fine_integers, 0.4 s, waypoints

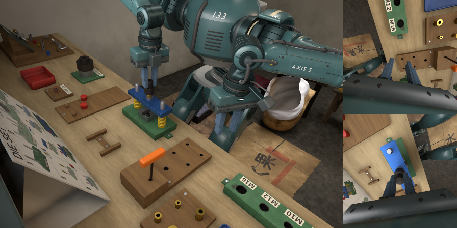R 357 6 162, 0 0 -100, -98 20 0, 21. L 343 305 165, -1 0 -100, 92 -39 0, 32. Base. Camera 796 547 573, -57 -55 -61, -74 67 7
35714,597,16188,-19927,24279,34,2063,34283,30526,16550,-26191,-17337,124,3243,0,0,0

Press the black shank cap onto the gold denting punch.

35861,462,15988,-20026,24200,53,0,34257,30450,16573,-26205,-17331,-32,3244,-9,-4,0
